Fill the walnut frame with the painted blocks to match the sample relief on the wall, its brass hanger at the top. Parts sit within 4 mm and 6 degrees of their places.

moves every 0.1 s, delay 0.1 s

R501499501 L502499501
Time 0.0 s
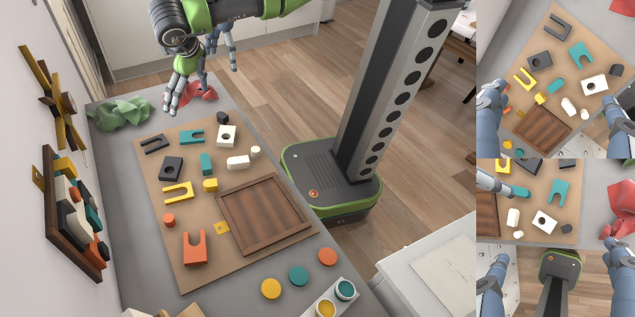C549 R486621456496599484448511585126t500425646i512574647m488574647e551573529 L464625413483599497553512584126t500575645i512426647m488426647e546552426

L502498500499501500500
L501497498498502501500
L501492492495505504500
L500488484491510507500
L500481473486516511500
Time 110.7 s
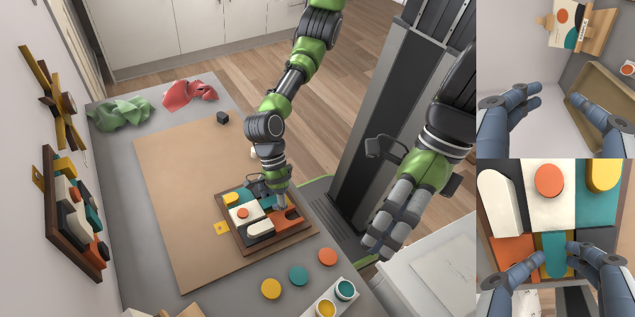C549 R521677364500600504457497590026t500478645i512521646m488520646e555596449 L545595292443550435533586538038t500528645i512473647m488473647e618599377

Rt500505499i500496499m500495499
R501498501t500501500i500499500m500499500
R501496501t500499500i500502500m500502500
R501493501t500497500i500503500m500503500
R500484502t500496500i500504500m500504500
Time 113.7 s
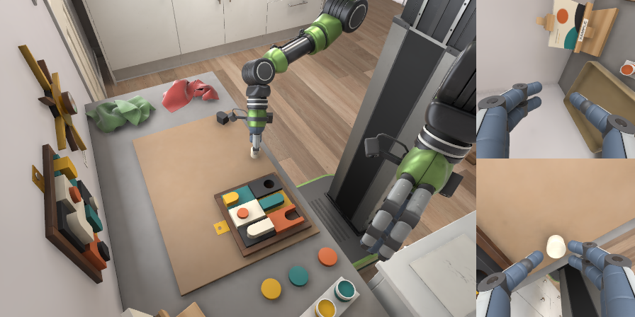C549 R512675415500600503504497600035t500473645i512526646m488526647e580598481 L545595292443550435533587538038t500528645i512473647m488473647e618599377

R501510501
R501507501
hold
hold
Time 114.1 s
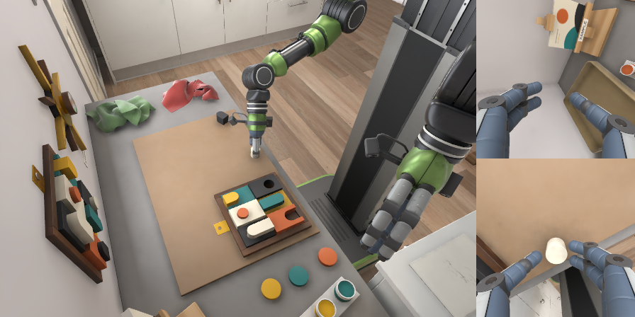C549 R512678415500600502504498600037t500473645i512526646m488526647e579598480 L545595292443550435533587538038t500528645i512473647m488473647e618599377

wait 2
Rt500504500i500496500m500495500
R501501500
Rt500504500i500496500m500495500
R501500500t500504500i500496500m500495500
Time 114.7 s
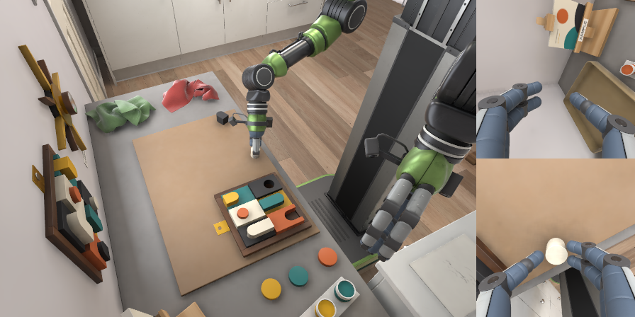C549 R512679415500600502504498600029t500476645i512523646m488522646e579598480 L545595292443550435533587538038t500528645i512473647m488473647e618599377

R501496498t500504500i500496500m500496500
R502490495500499500500t500504500i500496500
R505480484500497500500t500502499i500499499m500498499
R508470471500495500500t500506497i500496498m500495498
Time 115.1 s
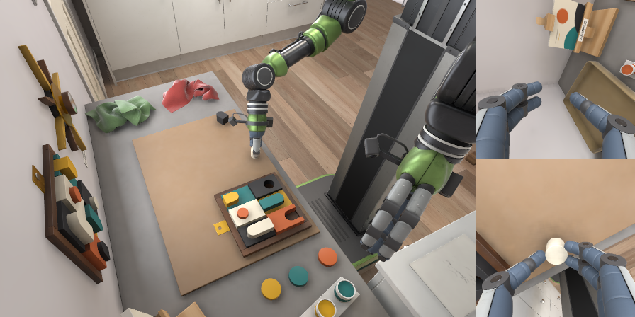C549 R513676413500600503502497600025t500478646i512520647m488520647e579598480 L545595292443550435533587538038t500528645i512473647m488473647e618599377

R511464455500493500500t500510496i500493497m500492497
R514465443500491500500i500493498
R516477437500490500500
R517492438499490500500
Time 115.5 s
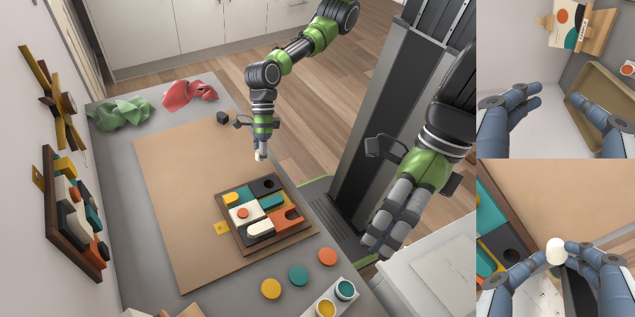C549 R516666396499600503493497600023t500480644i512520646m488519646e572599476 L545595292443550435533587538038t500528645i512473647m488473647e618599377

R515506448499491500500
R512514461499493500500t500508498
R507514476
R504510488
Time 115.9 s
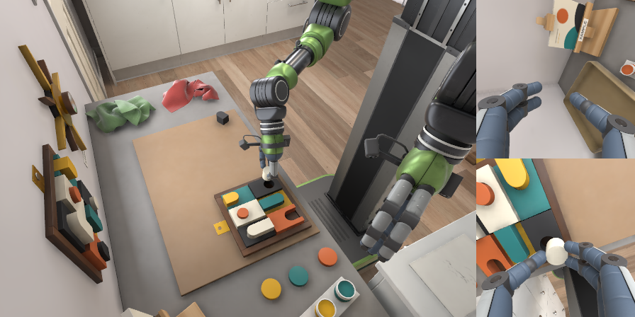C549 R520669381499600503484497599023t500480644i512520646m488519646e565599468 L545595292443550435533586538038t500528645i512473647m488473647e618599377

R502506496
hold
hold
hold
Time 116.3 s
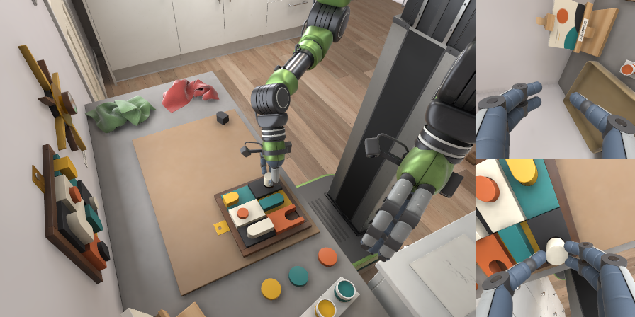C549 R521670380499600502484498599023t500480645i512520646m488519646e565599467 L545595292443550435533587538038t500528645i512473647m488473647e618599377

hold
R500500500501499498500
R500501500502499497500
R500503500501499497500
R500506500
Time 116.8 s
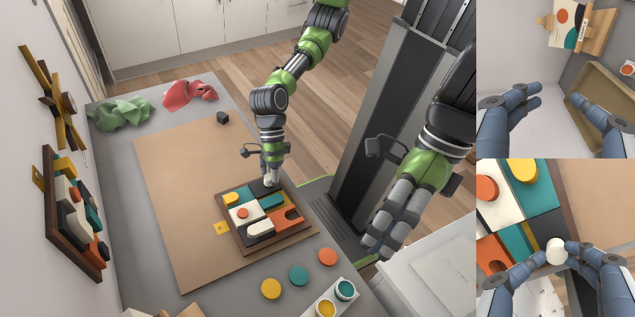C549 R521671379502600504483497599023t500480645i512520646m488519646e564599466 L545595292443550435533587538038t500528645i512473647m488473647e618599377

R501507501
R501507501
R501508501
R500511501
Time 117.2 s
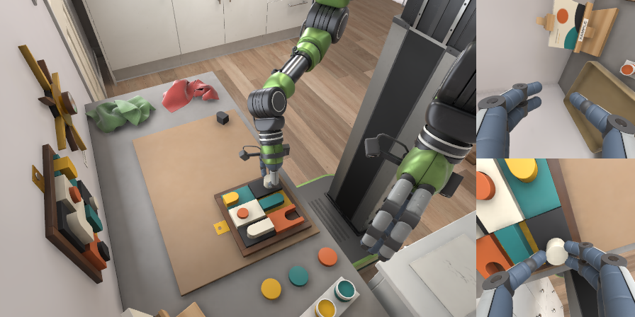C549 R521673379502600504483497598023t500480645i512520646m488519646e563599465 L545595292443550435533587538038t500528645i512473647m488473647e618599377

R500509500
R500507501
hold
R501501501500500500500
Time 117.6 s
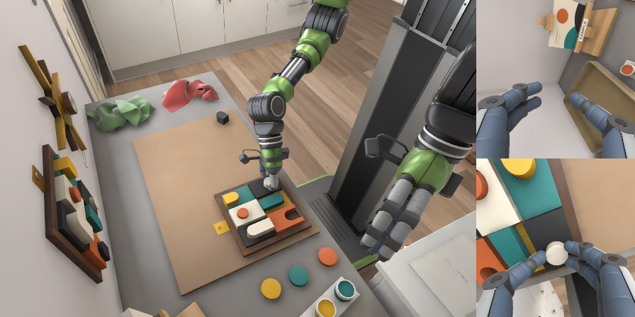C549 R521676379502600504483497598023t500480645i512520646m488519646e563599464 L545595292443550435533586538038t500528645i512473647m488473647e618599377

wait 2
R500499501t500504499i500497499m500496499
R500498501t500501500i500499500m500499500
R500495501t500499500i500502500m500502500
R500491501t500497500i500503500m500503500
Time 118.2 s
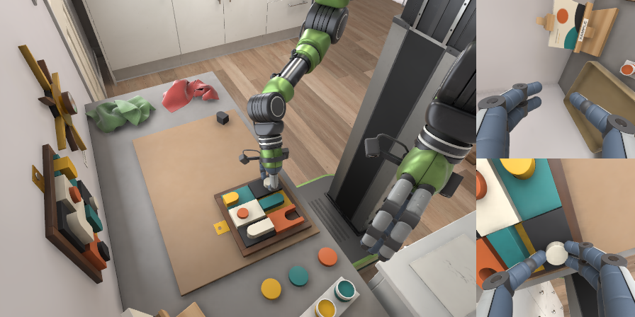C549 R521676379503600504483497598024t500479645i512520646m488520646e563599464 L545595292443550435533586538038t500528645i512473647m488473647e618599377

R499481503500501500500t500496500i500504500m500504500
R497473508500503500500
R491473521500507500500m500503500
R485479536500511501500t500498500i500502500m500503500
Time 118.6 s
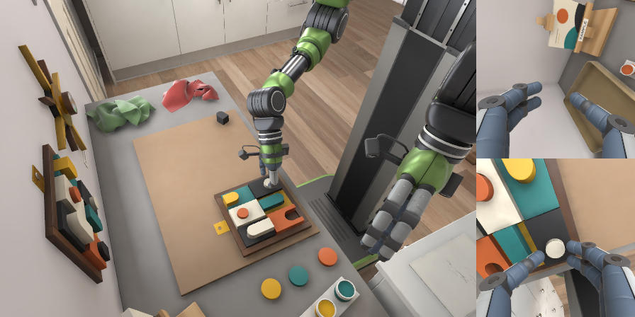C549 R520671380503600504484497599031t500475645i512524646m488523646e564599466 L545595292443550435533586538038t500528645i512473647m488473647e618599377

R477489552500516501500
R472495563500520501500
R468498570500522501500
R467499573501523501500
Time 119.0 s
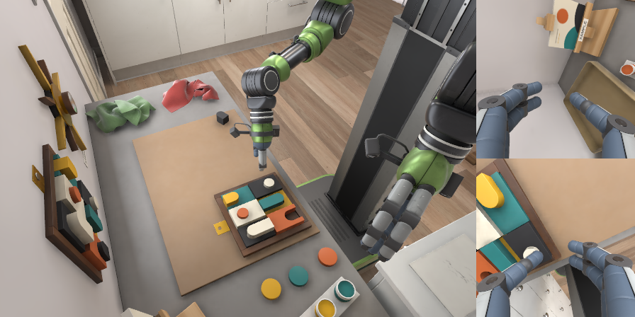C549 R512666397503600503503497600035t500474645i512526646m488526647e572599476 L545595292443550435533587538038t500528645i512473647m488473647e618599377

R466499574501523502500
R466500574501524502500
R466500574501524502500
R466501574501524501500
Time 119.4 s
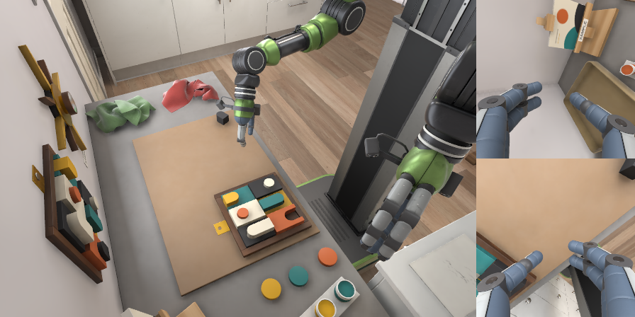C549 R501666421502600502530497595035t500473645i512526646m488526647e580598478 L545595292443550435533587538038t500528645i512473647m488473647e618599377

R466502574501523501500
R467506572501523501500
R471512565501521502500
R475517555501518502500
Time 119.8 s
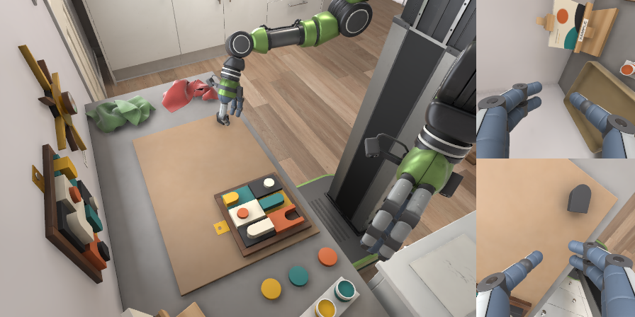C549 R489667445502600501554498584035t500473645i512526646m488526647e581598474 L545595292443550435533587538038t500528645i512473647m488473647e618599377

R483517539501512501500
R489513524501507501500
hold
hold
